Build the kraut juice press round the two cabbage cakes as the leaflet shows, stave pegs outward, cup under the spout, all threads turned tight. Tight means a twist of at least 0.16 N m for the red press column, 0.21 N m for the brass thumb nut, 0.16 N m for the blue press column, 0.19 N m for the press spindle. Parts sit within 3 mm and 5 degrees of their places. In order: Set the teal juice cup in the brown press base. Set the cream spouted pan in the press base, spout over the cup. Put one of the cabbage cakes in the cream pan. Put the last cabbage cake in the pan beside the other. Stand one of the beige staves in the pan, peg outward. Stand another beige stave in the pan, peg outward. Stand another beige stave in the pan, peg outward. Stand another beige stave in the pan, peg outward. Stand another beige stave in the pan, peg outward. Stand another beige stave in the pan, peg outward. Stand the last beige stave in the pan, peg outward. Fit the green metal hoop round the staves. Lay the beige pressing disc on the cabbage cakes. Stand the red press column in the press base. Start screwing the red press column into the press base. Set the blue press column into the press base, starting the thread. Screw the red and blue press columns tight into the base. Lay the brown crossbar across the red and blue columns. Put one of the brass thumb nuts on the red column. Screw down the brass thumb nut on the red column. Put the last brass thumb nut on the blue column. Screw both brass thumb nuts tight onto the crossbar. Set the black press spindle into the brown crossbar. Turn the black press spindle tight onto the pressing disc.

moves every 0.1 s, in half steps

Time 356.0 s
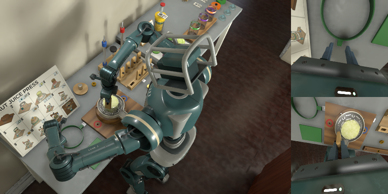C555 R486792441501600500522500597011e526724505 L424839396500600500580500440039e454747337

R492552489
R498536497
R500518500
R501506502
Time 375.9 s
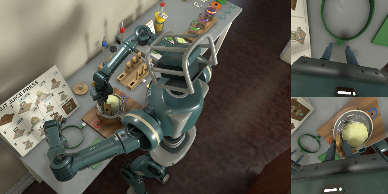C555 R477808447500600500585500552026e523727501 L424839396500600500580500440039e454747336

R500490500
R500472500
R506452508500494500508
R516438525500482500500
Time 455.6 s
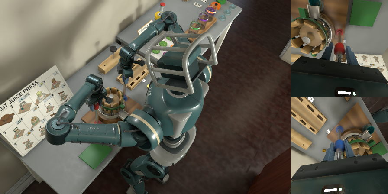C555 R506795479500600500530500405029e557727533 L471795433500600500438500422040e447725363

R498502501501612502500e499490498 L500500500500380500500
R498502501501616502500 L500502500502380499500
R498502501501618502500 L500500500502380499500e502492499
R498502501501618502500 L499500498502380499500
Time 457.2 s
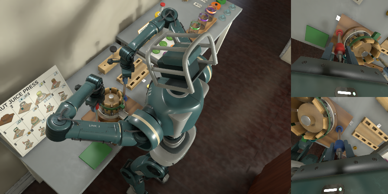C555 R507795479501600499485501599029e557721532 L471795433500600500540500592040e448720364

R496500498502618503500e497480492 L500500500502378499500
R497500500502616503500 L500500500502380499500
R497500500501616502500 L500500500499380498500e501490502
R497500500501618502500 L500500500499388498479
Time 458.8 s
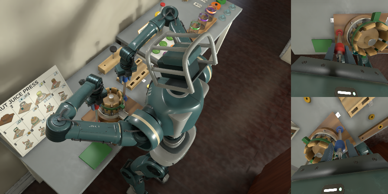C555 R506795479500600499589500546040e557717530 L471795433500600500577500564029e447722364

R500500500500380497500 L498502501500620503500e499502498
R501500502500380497500 L498502501500620503500
R498500501500378500500 L498502501500622503500
R500500500500380500500e502510503 L498502501500620503500e498502501
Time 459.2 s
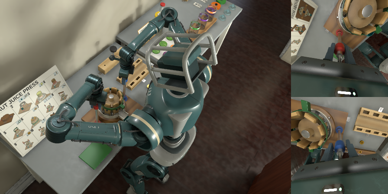C555 R506795479500600500510500600040e557720531 L471795433501600500596499471029e447723363

R500500500500380500500 L498502501500622503500
R501500502502380499500 L500502500500620503500
R501502502500380497500 L500502500500620503500
R500500500500380497500e498506501 L500502500500622503500e500502500
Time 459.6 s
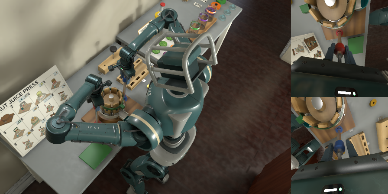C555 R506795479500600500429500571040e557723532 L471795433501600499539499408029e447724363

R498500501500380500500 L500502500502620503500
R500500500500380500500 L500502500502620503500
R500500500500380497500e500506503 L500502500501620502500e499502496
R499500498502380499500 L500502500501622502500
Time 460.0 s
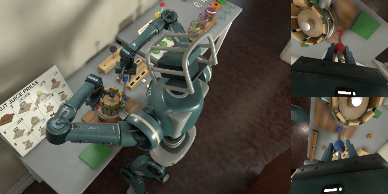C555 R506795479500600500400500491040e557724532 L471796433501600500454500411029e447725363

R499500498500380500500 L500502500501622502500
R500500500499378498500 L500502500501620502500
R500500500500380497500e500504500 L500502500501620502500e499504498
R500500500502380499500 L500502500501612502511
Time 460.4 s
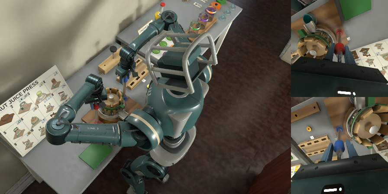C555 R506795479500600500443500418040e557726533 L471796433501600500402501479029e446726363

R500500500502380499500 L499502498501570502500
R500500500502380499500 L500500500501518502500
R500500500500380500500e500506500 L500498500501454502500
R500500500499388498479 L500500500500406500500e501490502
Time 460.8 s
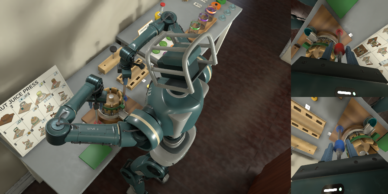C555 R506795479499600500527500404040e558727533 L471796433500600500400500496040e446727363

R500500500499430498500 L500500500502384499500
R500500500500474500500 L500500500502388499500
L500500500502428499500
L500500500500472500500
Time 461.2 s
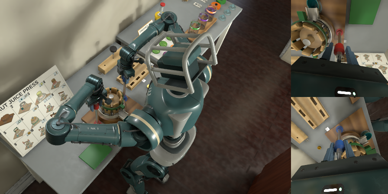C555 R506795479500600499555499417030e558728533 L471796433500600500427500431040e447726363

hold
hold
R500500500501548502500 L500500500500452500500e501492502
R500500500501598502500 L500500500502402499500
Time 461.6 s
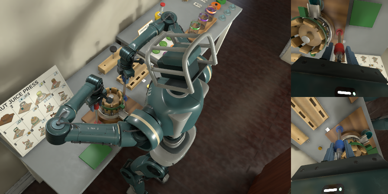C555 R506795479500600499544500410029e558728533 L471796433500600500439500421040e447725363

R498500501501618502500e499490498 L501500502502382499500
R500500500501620502500 L500500500502380499500
R500500500501620502500 L500500500502380499500e501492502
R500500500501620502500 L500500500502380499500
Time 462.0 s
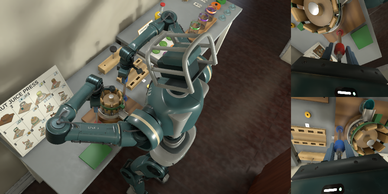C555 R506795479500600500460500408029e557726533 L471796433500600500520500402040e447724363

R500500500501622502500e496488495 L500500500500380497500
R499500498501620502500 L500500500500380497500
R499500498501620502500 L500500500500380500500e501488502
R499500498502620503500 L500500500500380500500
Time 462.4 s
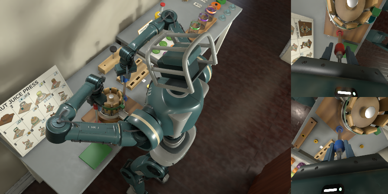C555 R506795479501600500408500462029e557725533 L471796433500600500583500444040e447723364

R499500498502622503500e496488495 L500500500502378499500
R499500498501620502500 L499500498502378499500
R498500497501620502500 L499500498500380500500e501492502
R496500498501620502500 L500500500500380500500
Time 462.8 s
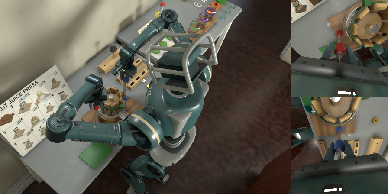C555 R506795479501600500417501556029e557723532 L471796433500600500592500538040e447722364

R496500498502622503500e496486495 L500500500502380499500e503490500
R496500498502622503500 L499500498502380499500
R496500498502620503500e499482496 L499500498502380499500
R496500498502620503500 L500500500502380499500
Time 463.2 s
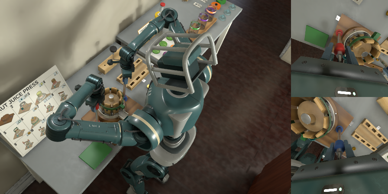C555 R507796479501600499491501600029e557721531 L471796433500600500529500596040e448720364

R496500498502620503500 L500500500502380499500e502490503
R494500499502620503500 L500500500499378498500
R496500501501620502500 L500500500499380498500
R496500501501622502500e497484492 L499502498502388499479e504490502
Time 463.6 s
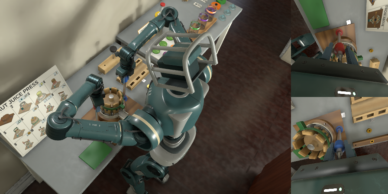C555 R506796479501600499562500578029e557719531 L471796433500600500455500589040e448719365

R497500500501620502500 L497502500502430499500
R497500500501620502500 L500500500500482500500
R496500501501620502500 L500500500500546500500
R497500500501612502511e496480491 L500500500498594501500
